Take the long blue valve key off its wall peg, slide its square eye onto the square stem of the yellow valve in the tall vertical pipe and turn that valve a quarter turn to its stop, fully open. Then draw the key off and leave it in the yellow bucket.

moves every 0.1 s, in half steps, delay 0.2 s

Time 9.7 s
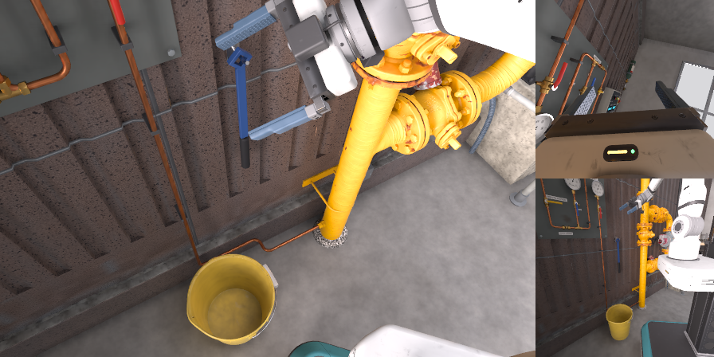C558 R492590339415552488536539415110e558526261

hold
R500502500
R500510500e500510500
R500520500e500520500
R500528500e500530500
R500536500e500536500
R500544500e501542502
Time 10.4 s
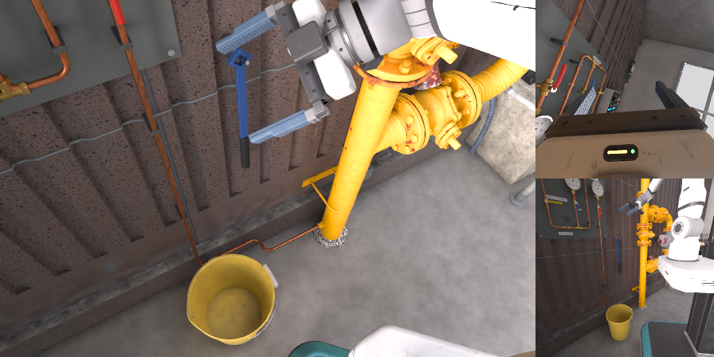C558 R492593339415552488536539415110e558528261

R500552500e499544503
R500550500e499544503
R500544500e500542500
R500540500e500542500
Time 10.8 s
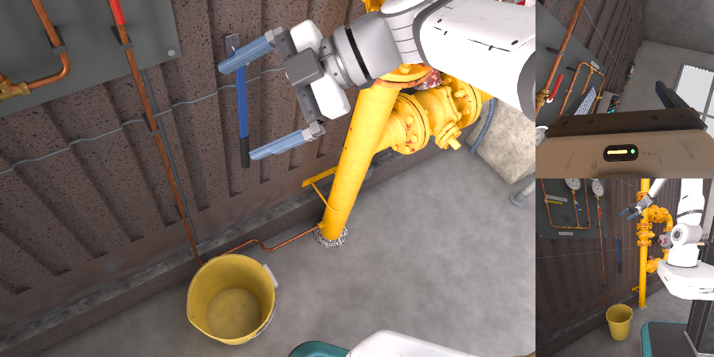C558 R492602339415551488536539415110e558536261

R500542500e500542500
R500540500e500542500
R500542500e500542500
R500544500e500542500
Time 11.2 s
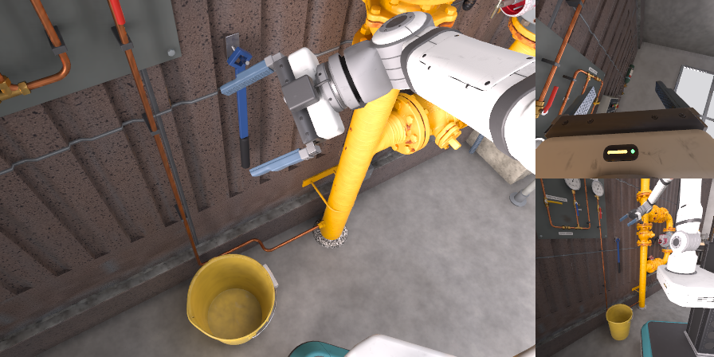C558 R492611339415551488536539415110e558545262

R500542500e500542500
R500538500e499542498
R500540500e499542498
R500540500e500542500
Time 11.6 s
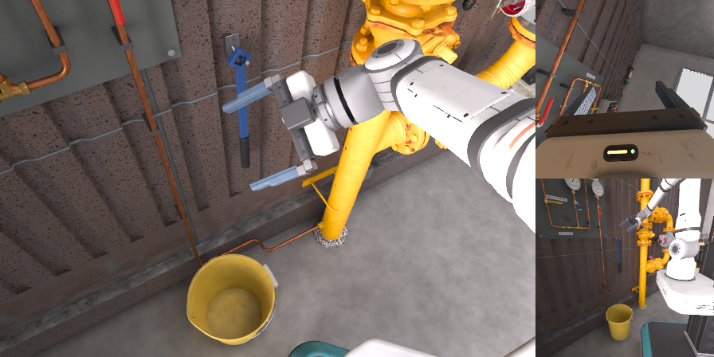C558 R492621339415551488536539415110e558554262

R500542500e500542500
R500542500e500542500
R500544500e500542500
R500542500e500542500
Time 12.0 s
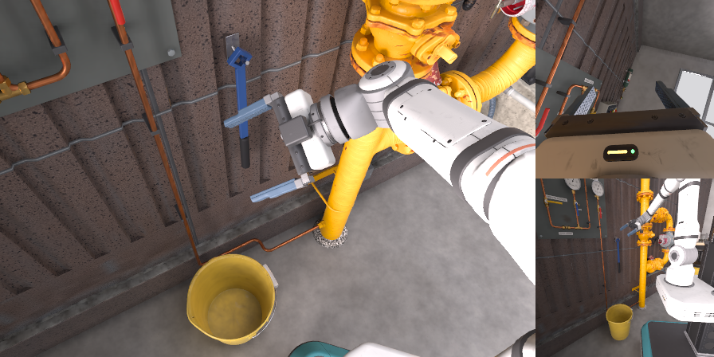C558 R492629339415551488536539415110e558563261

R500540500e499542498
R500540500e499542498
R500540500e500542500
R500542500e500542500
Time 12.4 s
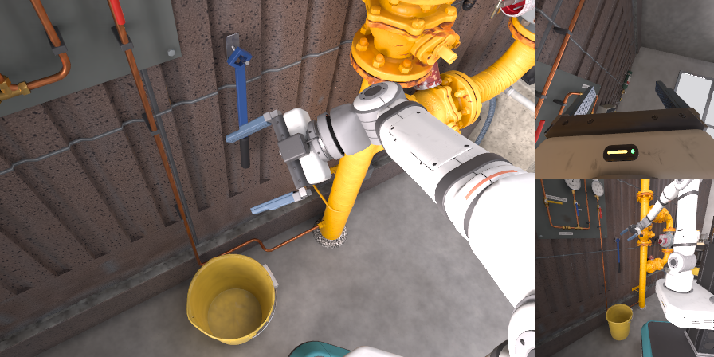C558 R492638339415551488536539415110e558572262

R500540500e500542500
R500540500e499542498
R500534500e500542496
R500524500e500536496
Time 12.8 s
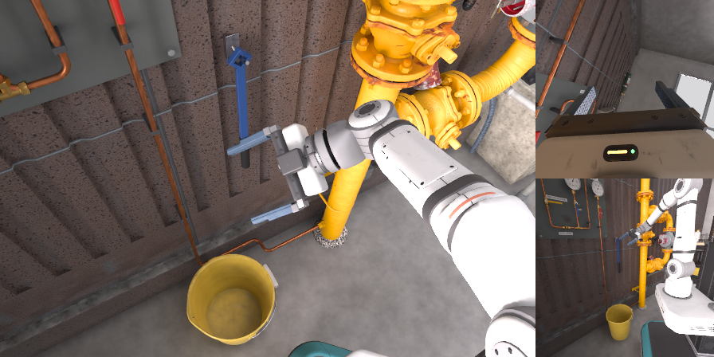C558 R492646339415551488536539415110e558581262

R500514500e500520496
hold
hold
R502502510512500493460
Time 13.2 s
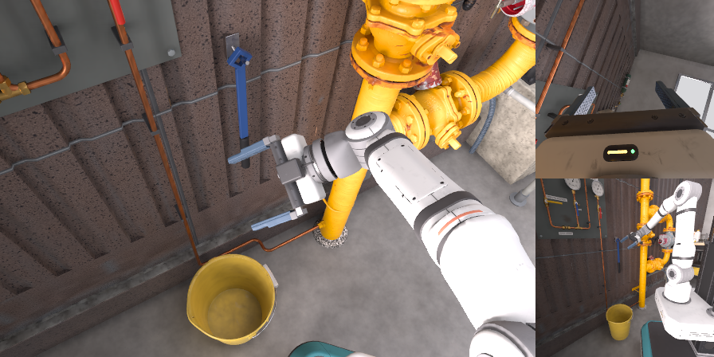C558 R492653339415552488536539415110e558588261

R503504523524500484460
R506504536539500473460
R509506548549500467460
R510506556558498461468
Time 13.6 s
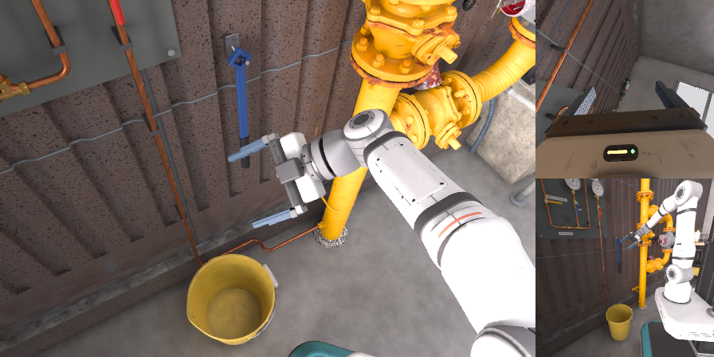C558 R492653341418557492538544418107e558588260

R510504563561496460500
R511502565562494462500
R512500566562494462500
R513498568564492461500
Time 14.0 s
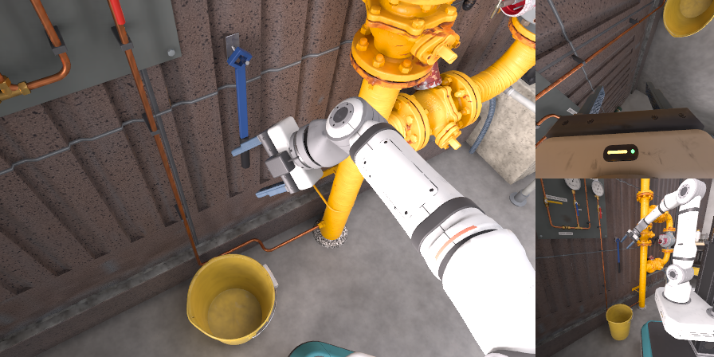C558 R494654351433573514551559437075e559588256

R511496569564490461500
R511496569562486462500
R509496570560484463500
R509494570561484464500
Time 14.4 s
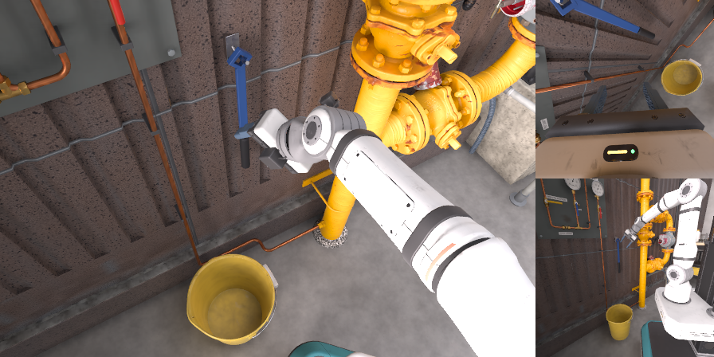C558 R496654366452575546571564471066e559588255

R509492570563482464500
R507492571563478464500
R505492571559476465500
R507492571556474469500
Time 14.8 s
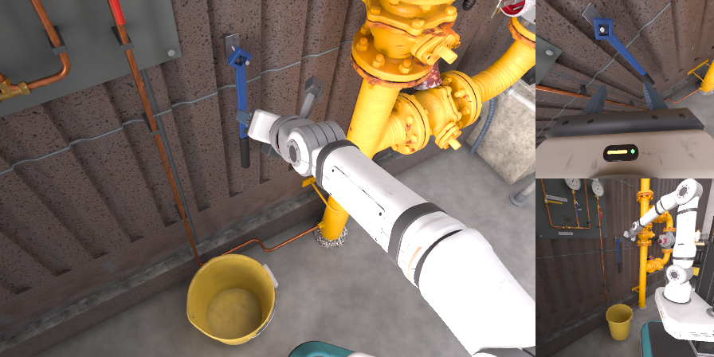C558 R498652382463556574589544511066e557588259

R506490562551474473500
R502494549541478479500
R501494534529484486500
R500496517516492491500
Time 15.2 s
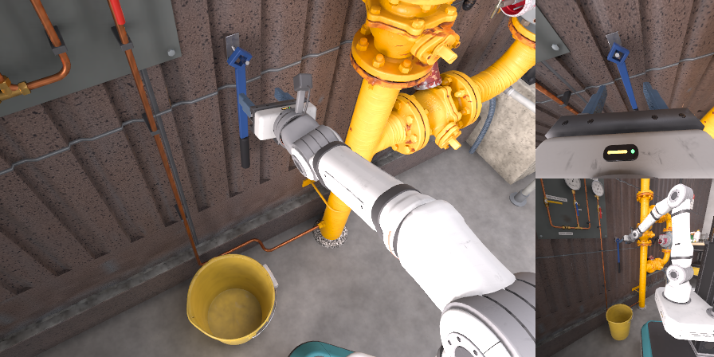C558 R498650395459534584591516538066e554589269

hold
hold
hold
R498522505500500500490
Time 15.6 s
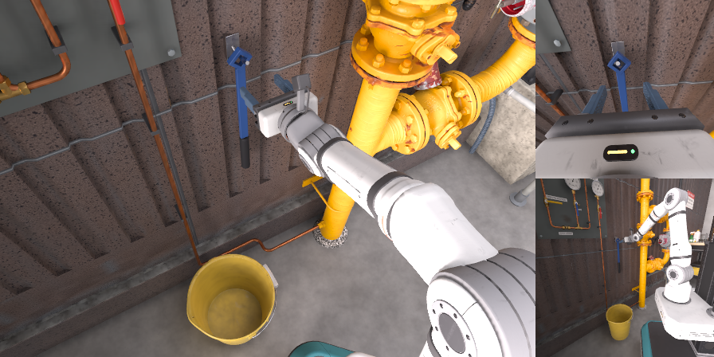C558 R498649401453523585587500549066e553590274

R492546512
R485572517
R483584518
R482592518
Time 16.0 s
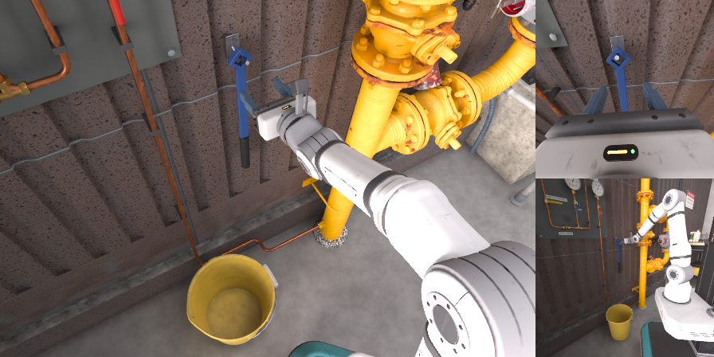C558 R498652402453523585587500548065e551591277

R482590520
R482584525
R480578530499502503490
R476564536
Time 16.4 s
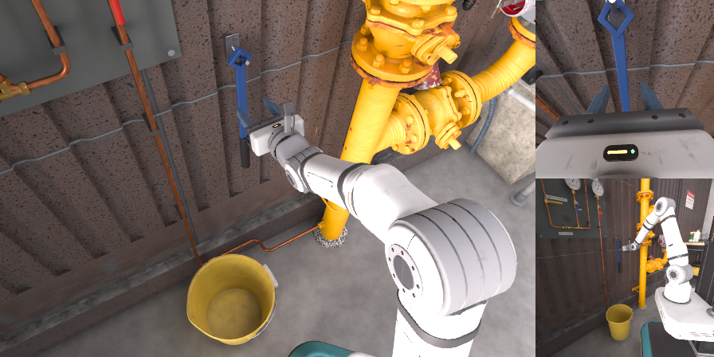C558 R493672406453523585588500548056e546596291

R475550538500500500500
R477532539
R481518534
R489506520
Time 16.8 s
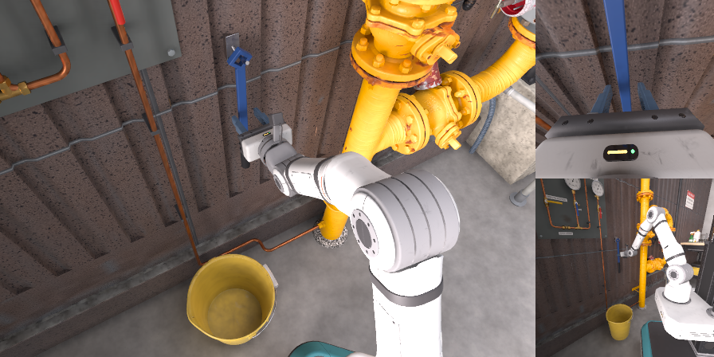C558 R488686413453523586588501548046e539604304

R496502506
hold
R502500499500500500460
R500500500500500500460
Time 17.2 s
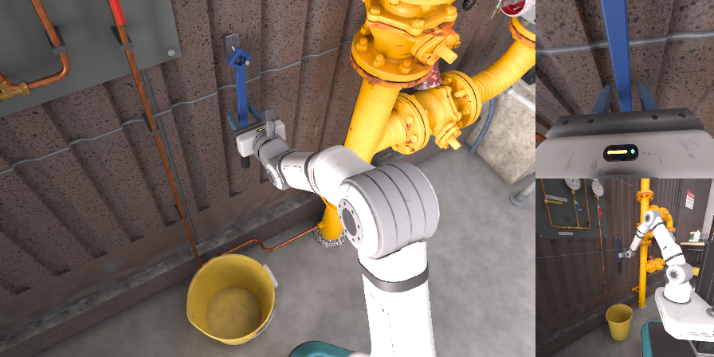C558 R486689418453523585588500548046e537607309

R500500500500500500460
R500500500500500500460
hold
hold
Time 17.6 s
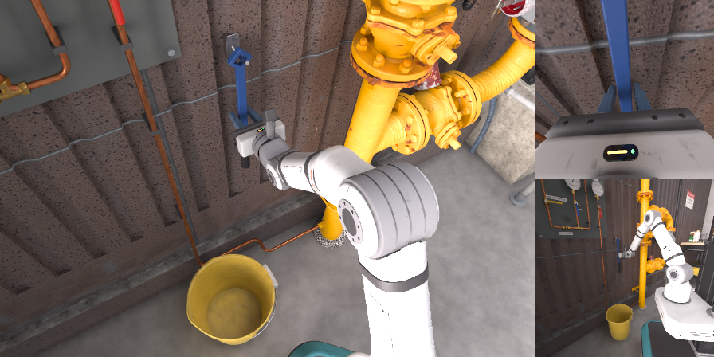C558 R486689418453523585588500548031e537607309

hold
hold
R499490498
R500482496
R503476490
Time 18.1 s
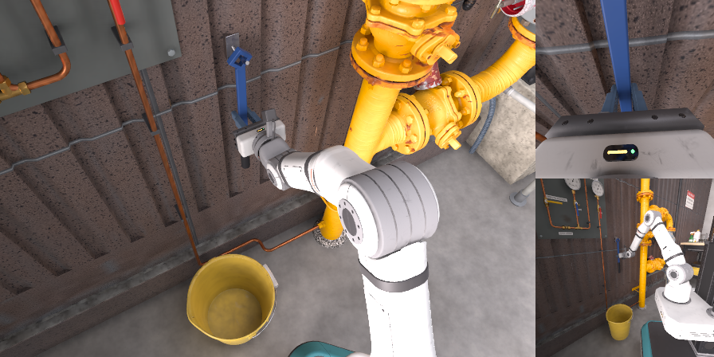C558 R486689418453523585588500548022e537607309

R510480481
R518486465
R527490450
R532494440
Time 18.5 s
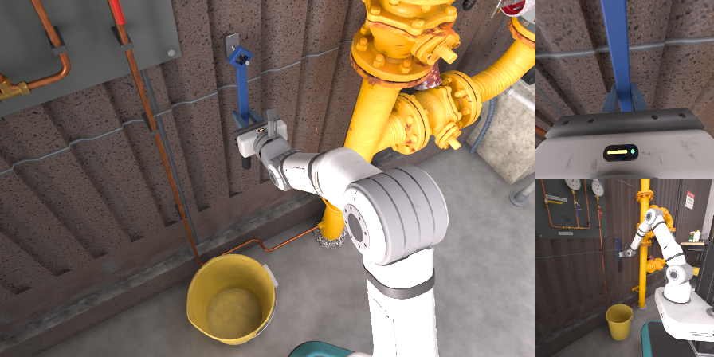C558 R487686415453523585588500548022e538605306

R533496439
R525496451
R516496470
R506498489
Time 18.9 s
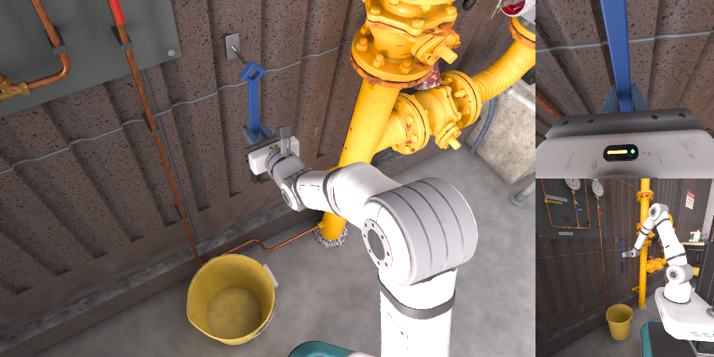C558 R493685404453523585588500548022e542600298

R503496497
hold
hold
R523486476494500511500
R547474451487500522500
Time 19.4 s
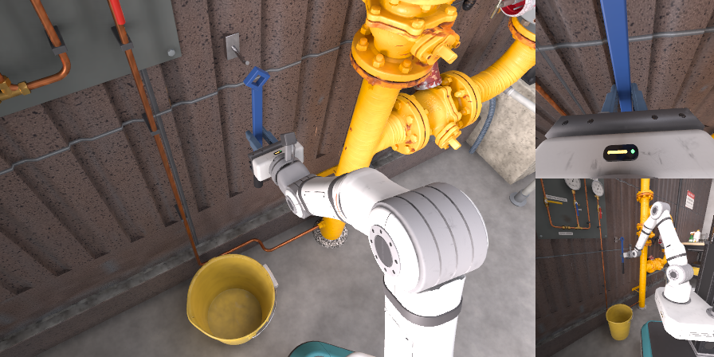C558 R495685400453523585588500548022e543598296

R564462435483500528500
R567462436482498531500
R568460440480498532500
R568458444480500532500
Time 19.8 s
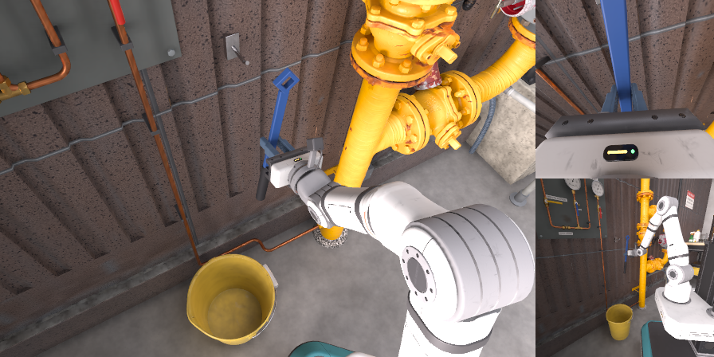C558 R505680390449524583586520547022e549594287

R564456450481500534500
R562454455481500534500
R561454460481498534500
R559452465480500532500
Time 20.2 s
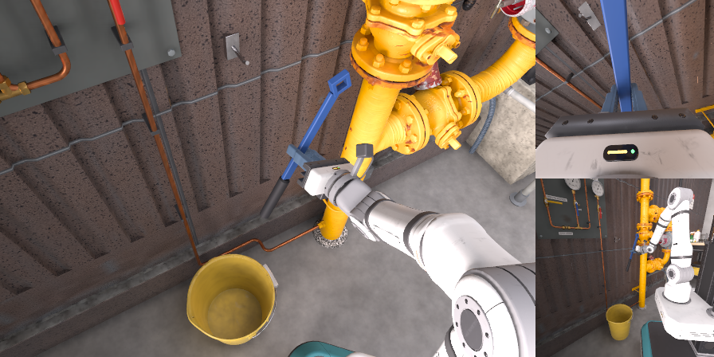C558 R519672379443523579577547543022e557589272

R557452470479500532500
R553448476479500534500
R553448483481500534500
R552448490481500534500
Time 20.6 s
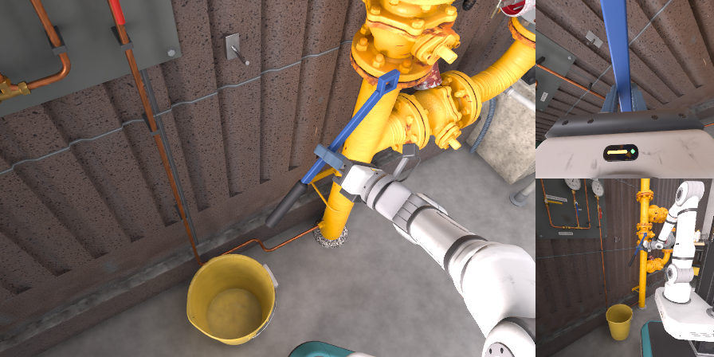C558 R529664372438521575565567535022e560588259

R550446495481500534500
R548444500479498534500
R545442505479498534500
R545442510481500534500
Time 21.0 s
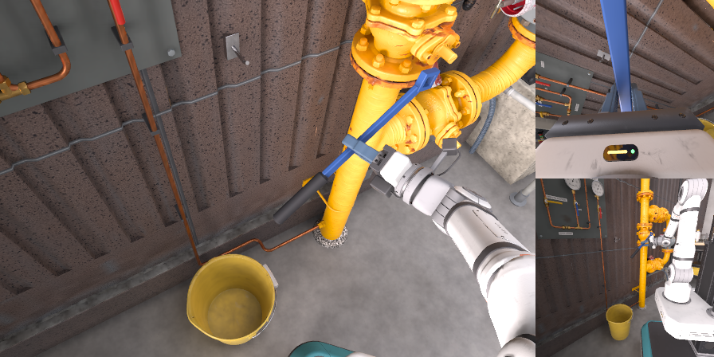C558 R540653370433517572547585524022e560588255

R542442518481500534500
R539442521481500534500
R532452520485500526500
R520464513490500519500
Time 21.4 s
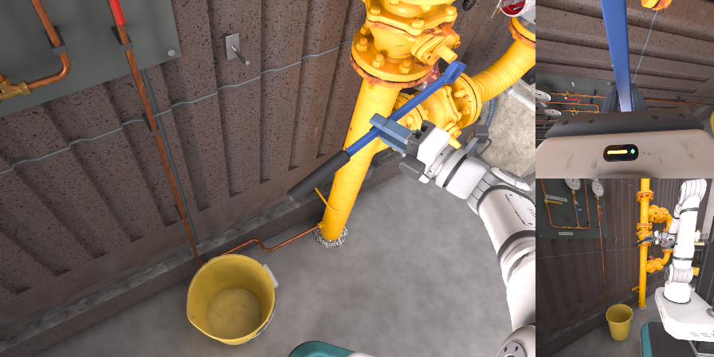C558 R551640372428510569521598507022e560588257

R510480509496500510500
hold
hold
R499496498
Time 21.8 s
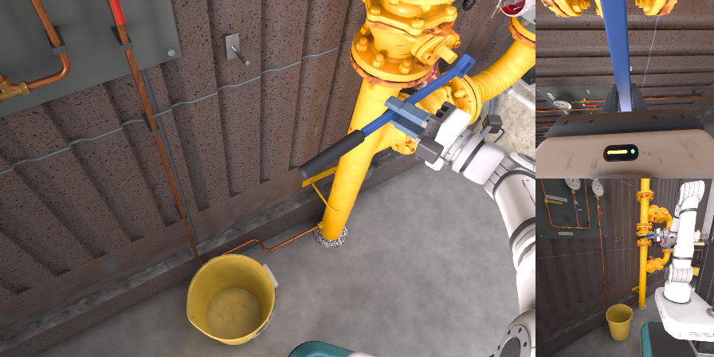C558 R555635375427507568510600501022e562588260

R499496498499502503500
hold
R499496507497500503500
R496496521495502504500
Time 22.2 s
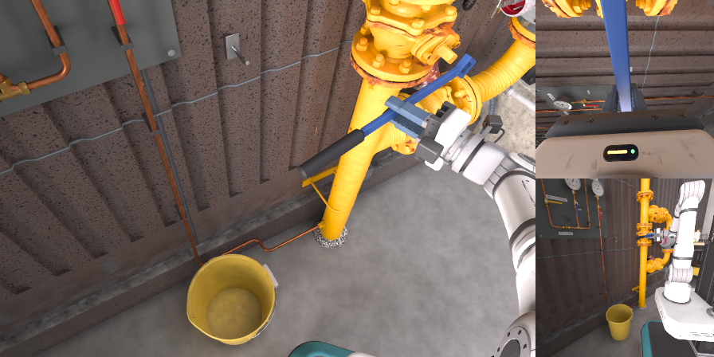C558 R554634375427507568510600501022e562588259

R493498526495504504500
R492498518
R496498510
R497498508
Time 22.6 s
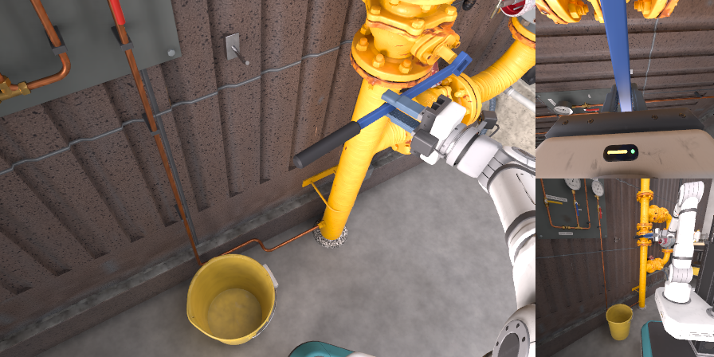C558 R553634378428507569508600498022e562588261

R496498506
R497498503
R496496500
hold
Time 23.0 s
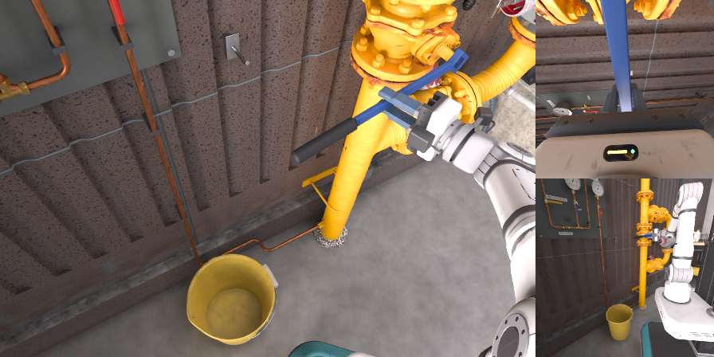C558 R552635381428507570508600498022e563588262

R496498500
hold
R496498500499498503500
R494498500
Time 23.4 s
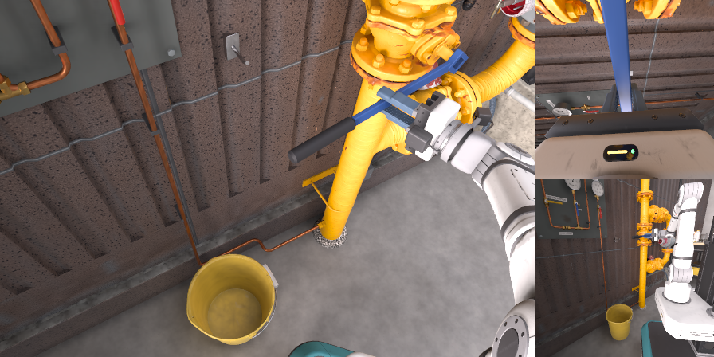C558 R552635381429507570508600498022e563588262

hold
hold
R497496499
hold
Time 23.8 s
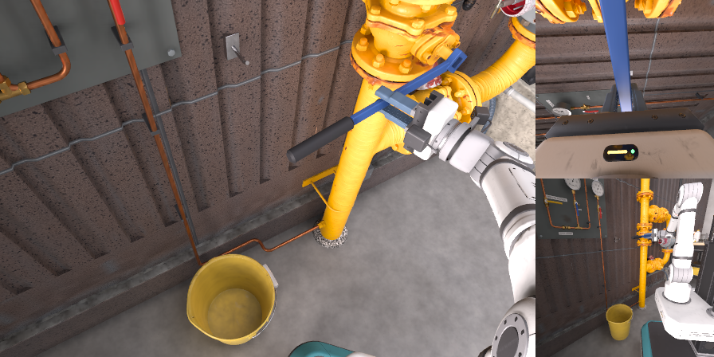C558 R551635381428507569508600498022e563588262

hold
R496498502502500504500
R495498509
R492498516502504504500
R487496522501506502500
R485498526501508502500
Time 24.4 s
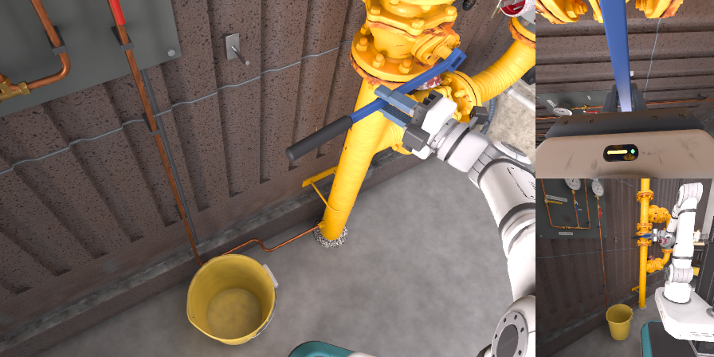C558 R551635382429506570508600499022e563588263

R487498527501508502500
R490498519501506502500
R496498510501504502500
R500506504503502497500
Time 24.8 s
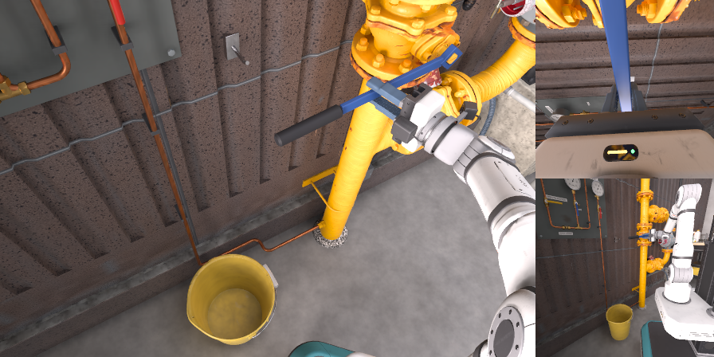C558 R548635387433505574507600500022e563588265

R501514502503500492500
R500510500502500495500
hold
hold
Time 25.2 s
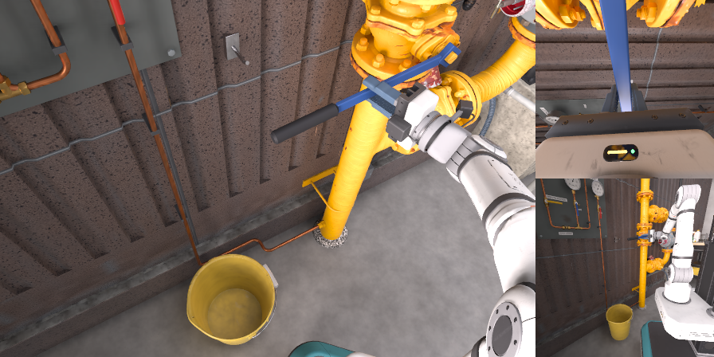C558 R547637389434506575511599502022e563588266

R499500498500500500520
hold
hold
hold
hold
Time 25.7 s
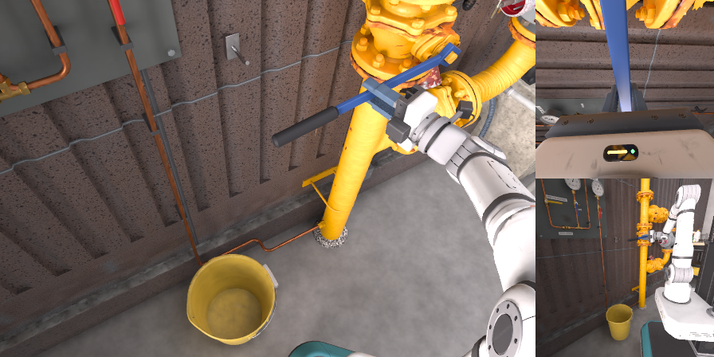C558 R547637389434506575512599502022e563588266

hold
R500500500500500500540
R493502499506504493540
R484504493511508485540
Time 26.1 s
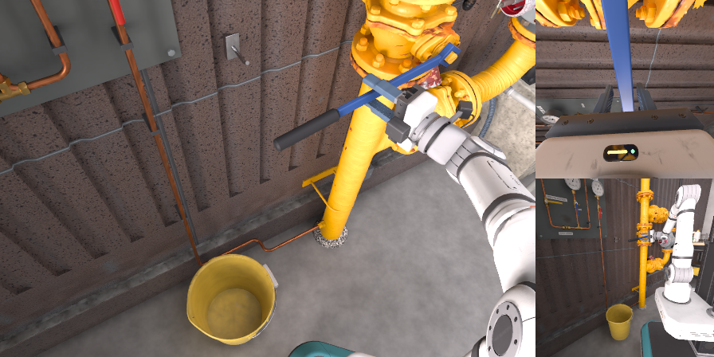C558 R547637389434506575512599502042e563588266

R474504489515510479540
R469504489518512475540
R467504488521512472533
R467504488520512470500
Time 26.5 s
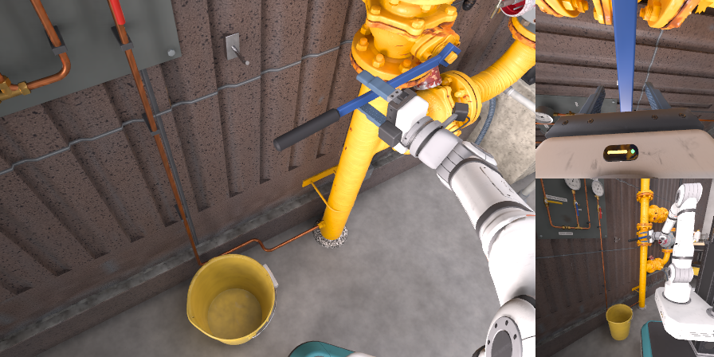C558 R544638388439507579521597508077e561588262

R469506487520514470500
R468504485520514470500
R468504485521512472500
R467504488521512472500
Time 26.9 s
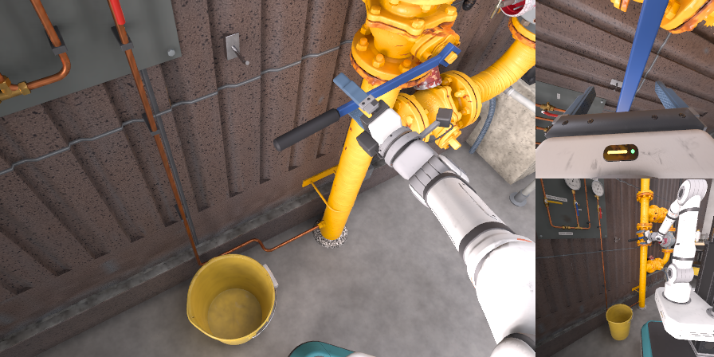C558 R538639386446506584540590519109e560588255

R467506488518512471500
R466504486520512470500
R468502485520512470500
R467504488520514470500
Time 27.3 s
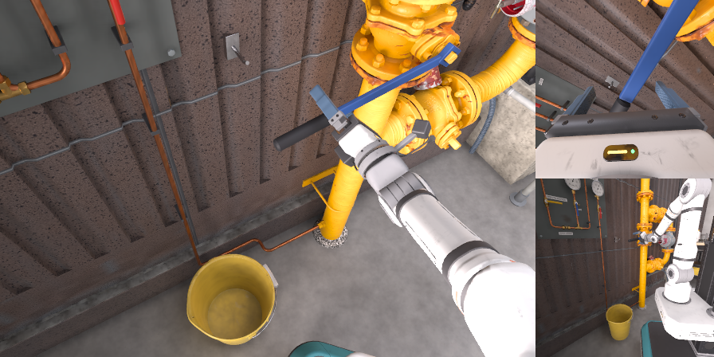C558 R530640382457503590562574527110e560588251

R466502486521514472500
R469504487521512472500
R477506490517508472500
R484506493515506472500
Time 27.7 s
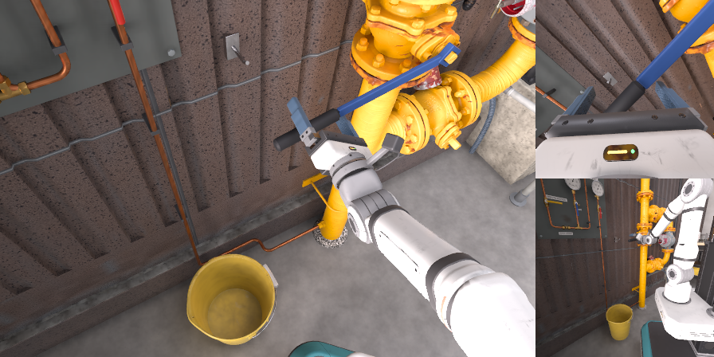C558 R523641379466497594578554531110e561588250

R492508497513504473500
R497508499509502475500
R500510500507500475500
R500516500507500474500
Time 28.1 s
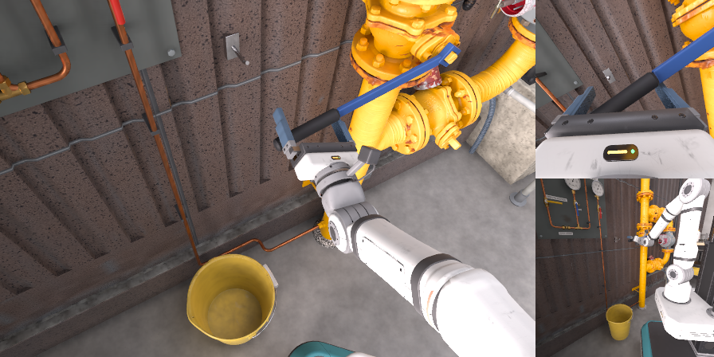C558 R519642377469492595589533532110e560588253

R499524498508500471500
R499526498512500465500
hold
hold
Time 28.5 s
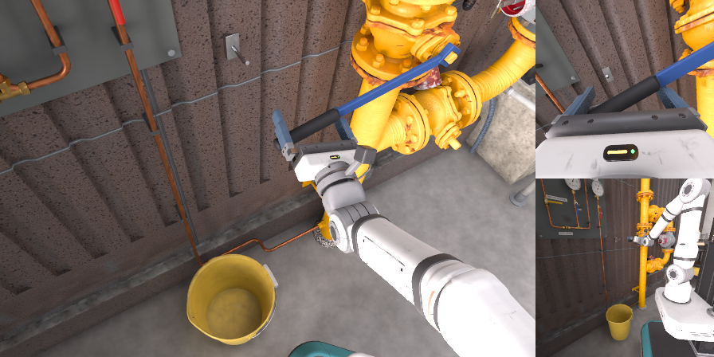C558 R519641377469492595591526532110e560588252

R499524498514500466500
hold
R499526498
R502536499516498459500
R504550500518498454500
R507568501521496446500
